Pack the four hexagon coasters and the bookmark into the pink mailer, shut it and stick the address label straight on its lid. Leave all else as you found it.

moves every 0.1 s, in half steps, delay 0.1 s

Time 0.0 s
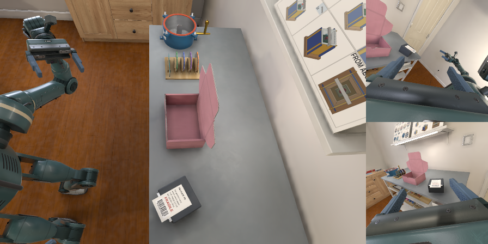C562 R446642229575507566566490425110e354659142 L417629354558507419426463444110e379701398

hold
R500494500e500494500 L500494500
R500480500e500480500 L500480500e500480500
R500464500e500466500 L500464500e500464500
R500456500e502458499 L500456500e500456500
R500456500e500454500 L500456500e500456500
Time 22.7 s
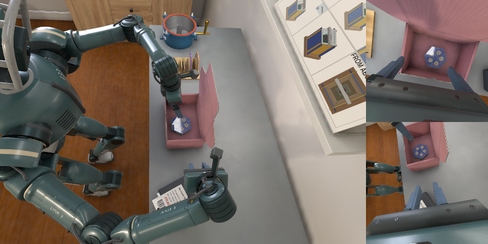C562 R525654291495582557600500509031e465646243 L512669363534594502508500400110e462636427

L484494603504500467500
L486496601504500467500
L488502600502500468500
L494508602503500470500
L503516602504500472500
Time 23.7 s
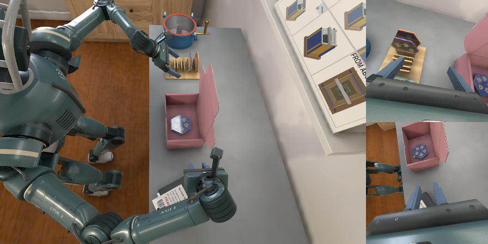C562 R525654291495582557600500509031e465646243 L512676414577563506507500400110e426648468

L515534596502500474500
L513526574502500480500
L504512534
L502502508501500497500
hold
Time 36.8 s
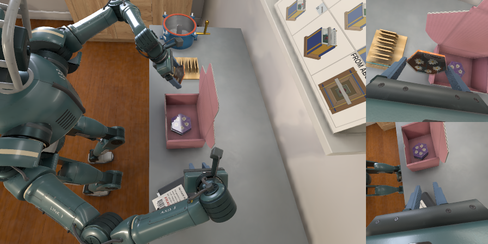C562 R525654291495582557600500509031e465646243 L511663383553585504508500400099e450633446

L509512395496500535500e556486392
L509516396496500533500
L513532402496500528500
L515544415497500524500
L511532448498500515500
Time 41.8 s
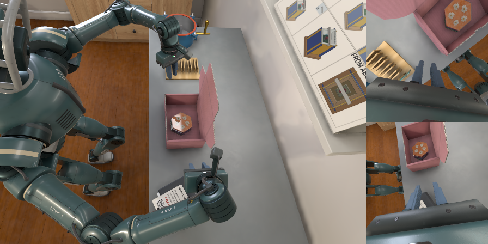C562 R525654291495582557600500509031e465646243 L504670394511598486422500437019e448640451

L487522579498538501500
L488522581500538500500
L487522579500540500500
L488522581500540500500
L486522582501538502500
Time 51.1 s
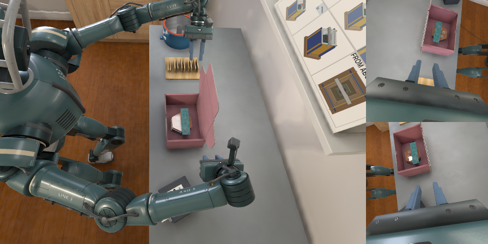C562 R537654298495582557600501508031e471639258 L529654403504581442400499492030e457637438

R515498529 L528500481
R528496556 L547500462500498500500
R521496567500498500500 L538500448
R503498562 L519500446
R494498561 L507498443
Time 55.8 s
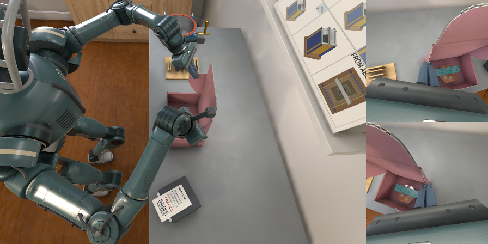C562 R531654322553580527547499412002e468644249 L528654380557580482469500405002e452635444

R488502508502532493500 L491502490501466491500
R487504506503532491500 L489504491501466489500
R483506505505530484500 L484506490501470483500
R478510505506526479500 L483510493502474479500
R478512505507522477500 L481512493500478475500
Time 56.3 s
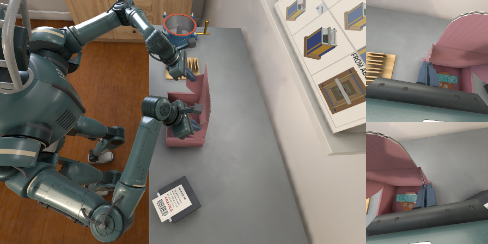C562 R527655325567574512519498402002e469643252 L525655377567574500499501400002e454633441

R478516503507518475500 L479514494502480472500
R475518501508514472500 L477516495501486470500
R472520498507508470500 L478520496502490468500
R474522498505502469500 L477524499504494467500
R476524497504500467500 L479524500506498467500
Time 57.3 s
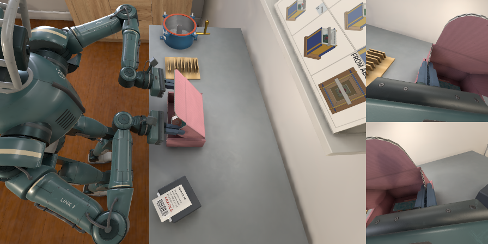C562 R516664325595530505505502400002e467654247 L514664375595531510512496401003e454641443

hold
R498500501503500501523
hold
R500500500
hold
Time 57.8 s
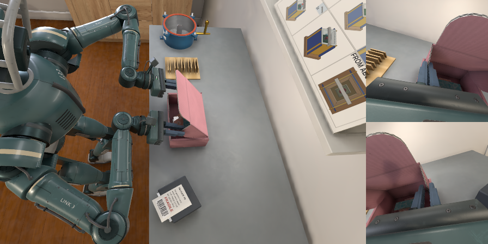C562 R516664325595530506505503400017e467654247 L514665375594532511513497401002e454641443

hold
hold
R482494497501504504500e504488505
R450480495507510508500e509460516
R446478488512510513500e503446501 Le501498497
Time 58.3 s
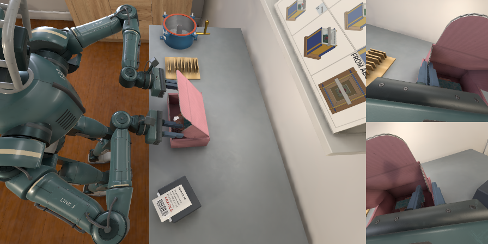C562 R511662324594533503501506400025e468651248 L515664375594532511513497401002e454641443

R471488474521502521500e480466464 Le501502497
R492498461525496526500
R497498457527494527500
R499498463527492527500
R499498469527492527500
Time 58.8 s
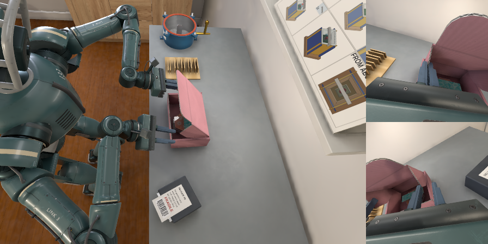C562 R507660315585551515500528404025e458647233 L514664375594532511513497401002e454641443

R500498475527492525500
R501496483527492525500
R501494491527492527500
R502494499527492527500
R501496504527492527500
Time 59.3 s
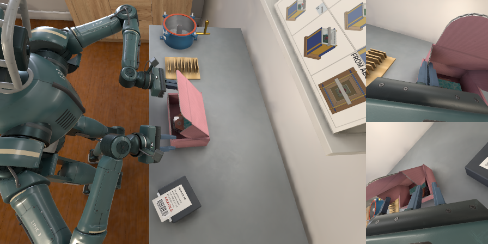C562 R507659312571562534498549413025e449648225 L514664375594532511513497401002e454641443

R502494506527492525500
R502492508527492525500
R500492508527492527500
R500492508527494527500
R502492508527494525500
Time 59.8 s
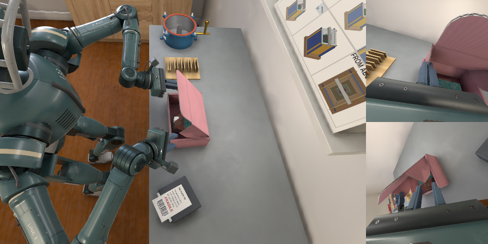C562 R507657314551566555490569428025e446650223 L514664375594532511513497401002e454641443

R502492508527492525500
R502492506527492525500
R502490506527492527500
R500490508527492527500
R500488508527492525500
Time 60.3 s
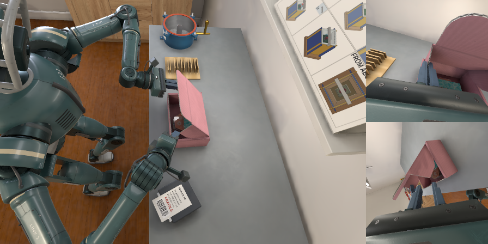C562 R508655315531559574476581446025e446654223 L514664375594532511513497401002e454641443

R502490506527492525500
R502488506527492525500
R502488506527494525500
R502486506527494527500
R502488506527492527500
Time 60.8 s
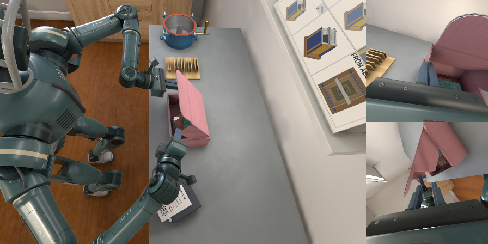C562 R508651317513543589460585465025e447658225 L514664375594532511513497401002e454641443

R504488505527492525500
R504486505527492525500
R503484503527492527500
R503486503527492525500
R503486503527492525500
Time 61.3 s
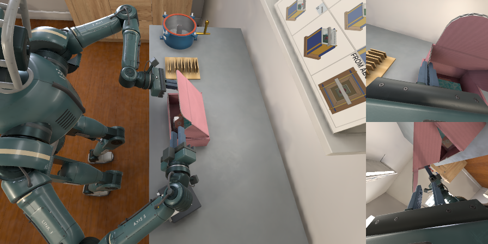C562 R509647318497517598440578484025e450666229 L514664375594532511513497401002e454641443

R504486505527492525500
R505486503527494527500
R505484503527494527500
R502484514524494522500
R497486537517494515500
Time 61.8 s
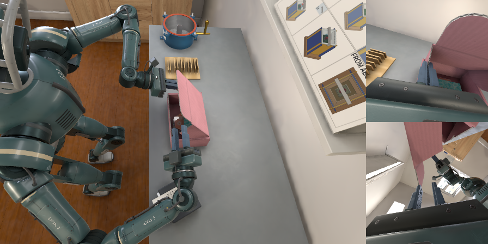C562 R510643319490493599425566497025e452671233 L514664375594532511513497401002e454641443

R495488552509496510500
R493490559
R494492546
L497498490501502497505
L498500486
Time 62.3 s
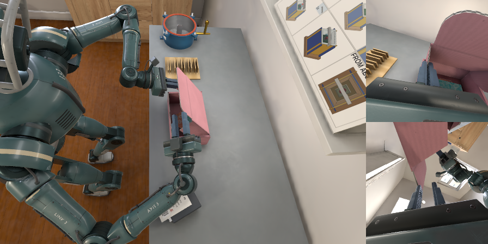C562 R509640329489486598421561500026e456674238 L515664377594532514516496401004e454641443

R496506514 L498498486504508499505
R496504514498498501500 L498498486
hold
hold
R495506512498498501495
hold
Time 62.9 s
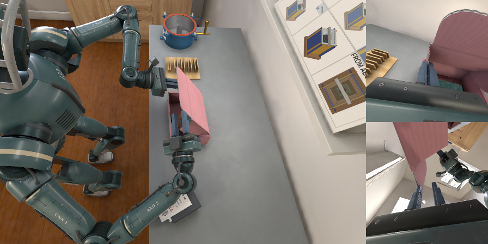C562 R509640330489485598421561501026e456674238 L515664377594532514516496401004e454641443

hold
R496506514496496499495
hold
R498508513498498501495
R498508513498498501500
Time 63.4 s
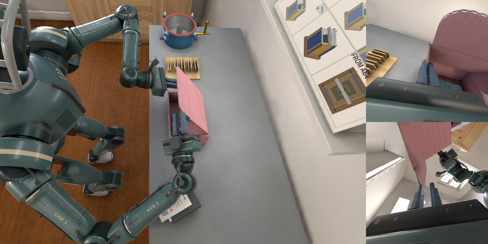C562 R509640330489485598421562500012e456674238 L515665377594532514517496401004e454641443

R496506514498498501497
R496506514
R498506513496498501497
hold
hold
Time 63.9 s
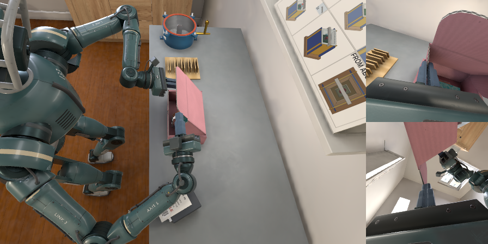C562 R509640330489485598421561500000e455674238 L515665377594532515517496401004e454641443

hold
hold
R500510494497498499540
R503512476
R505514463
R504512461
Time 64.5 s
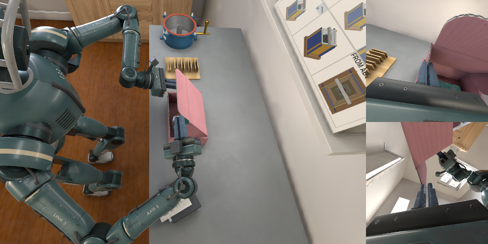C562 R510641326488486598421561499011e455674237 L514664375594531512514496401003e454641443

R504506472 L500500500502500499505
R501500489500500500500 L500500500
hold
R500500500
hold
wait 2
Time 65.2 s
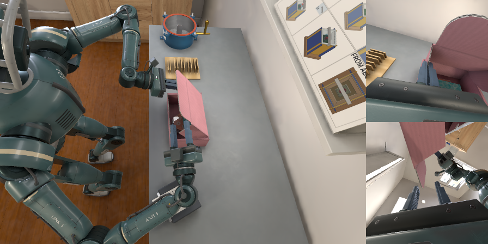C562 R510642321488486598421561499040e453674235 L514664375594532511513497401002e454641443

R517496507499490498500
R530494516500484494500
R519492534501488496500
R499492542
R493496530
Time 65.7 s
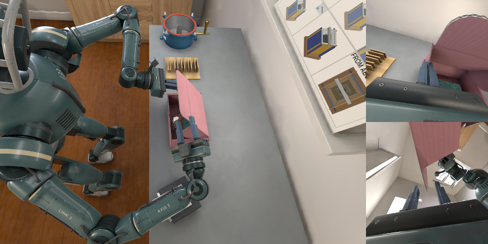C562 R514640326480486597423563493040e460672243 L514664375594532511513497401002e454641443

R497500509500500500500
R500500500
hold
R500500500500500500495
hold
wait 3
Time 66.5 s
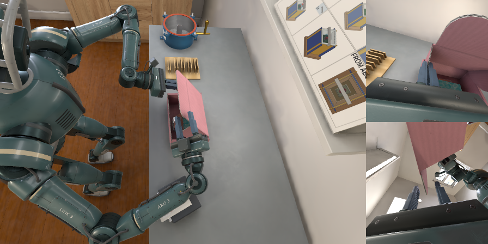C562 R513640329480486597423563493040e461672244 L514664375594532511513497401002e454641443

hold
R502500499500500500495
hold
R500500500500500500495
hold
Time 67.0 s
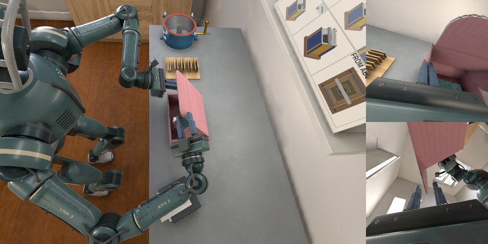C562 R513640329480486597423563493026e461672244 L514664375594532511513497401002e454641443

R500500500500500500495
hold
R500500500500500500495
hold
R500500500500500500495
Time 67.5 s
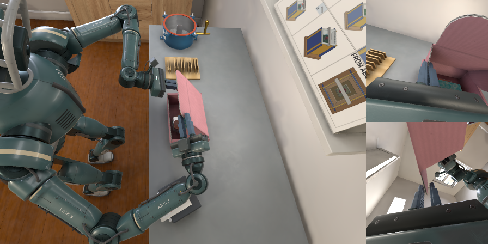C562 R513640329480486597423563493015e461672244 L514664375594532511513497401002e454641443

hold
R500500500500500500497
hold
R500500500500500500497
hold
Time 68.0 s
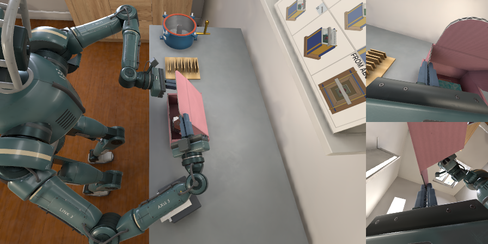C562 R513640329480486597423563493003e461672244 L514664375594531511513497401002e454641443

hold
hold
R496502501500500492500 L500500500500498500540
R494506500501500483505 L496498499498500501540
R492508500503498476500 L465492494494512506540
R492510500504498472500 L438486496487524512540
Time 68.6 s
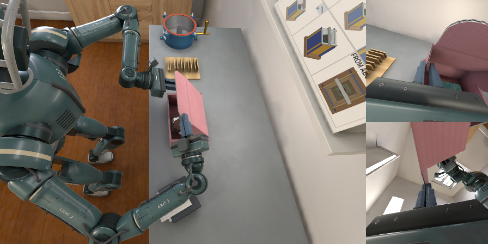C562 R513640329479487597427568493002e460673244 L514664375594532511513496401016e454641443

R489512499502500468500 L451492524484530516540
R489514499504500465500 L481502552483530518540
R489514499503500463500 L496506568481530519540
R489516499503500461500 L500504565483532518540
R489516499503500461500 L505506555483532518539
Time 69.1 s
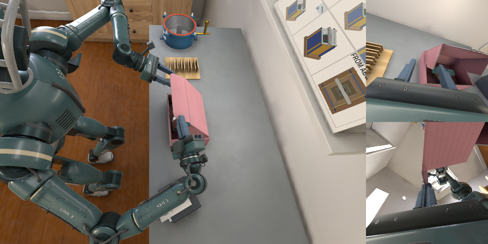C562 R510644328475491597449586495002e460675245 L505663383588544482489482402061e433643464

R492518500503500463500 L513504540480532517500
R494518500503500463500 L522506523480530517500
R494518500503500463500 L528508510483530518500
R494518500503500463500 L534508496483532518500e520494491
R494518500503500463500 L539508485482532516500
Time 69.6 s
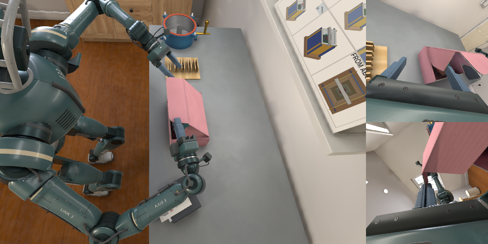C562 R508648328473496596481598498002e459677245 L509664393571551452468463413100e417644471

R496518499503500463500 L540508481482532516500
R498518501503500463500 L540508481482532516500
R498518501503500463500 L540504481482532516500
R498518501503500463500 L539504484482532516500
R500518500503500463500 L539504484482530516500
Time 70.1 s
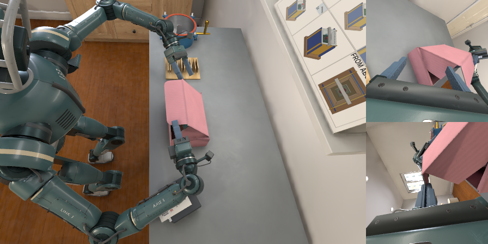C562 R506653328473502596514599502002e458680245 L521666389545551427452444432100e431647465

R500518500503500463500 L539504485482530516500
R500518500504500465500 L542504487482530516500
R503518501502500466500 L541504489482528516500
R503514501501500470500 L533504492485522513500
R503512501501500477500 L525502494488518510500
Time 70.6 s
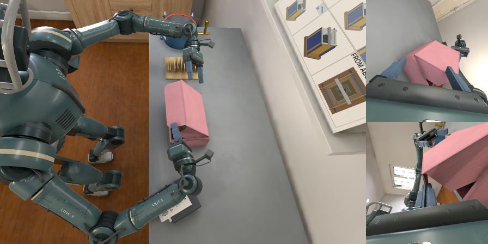C562 R507658328475508597548588505002e457682246 L533667385512541409447426459100e454653444

R502510499500500481500 L522500497490514509500
R503510501500500481500 L520500496492512507500
R504512501502500474500 L510502499497508503500
R504514501502500468500
R506514500501500464500
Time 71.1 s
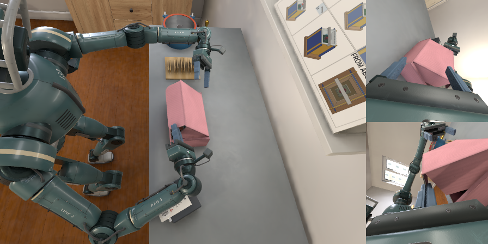C562 R507660328477510597563577507002e457683246 L537668384499535406447420471100e463651428

R506512500502500466500
R504508501
R500504500500500492500
R500502500
hold
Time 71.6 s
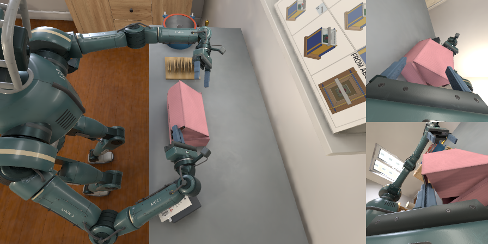C562 R508663328480513597578562508002e456685247 L537668384499535406447420470100e463651428

L503504495500498500500
L509516474499494496500
L510526453500492492500
L507528441500494494500
L502524439501496496500
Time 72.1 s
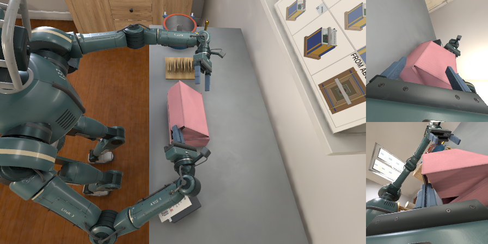C562 R508663328480513597578562508002e456685247 L538672377504535406446422469100e461655431

L491520451
L482514468501500496500
L486506483
hold
L500500500
